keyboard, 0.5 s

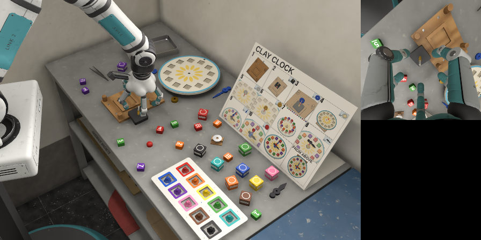R -175 956 1113, -16 96 22, 84 2 55, 85, tips 0 -51 147, 48 -16 147, 30 41 146, -30 41 146, -49 -16 147. Base. Camera 1838, -2 69 73, 100 3 0

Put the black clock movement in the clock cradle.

> f5 q1 x1
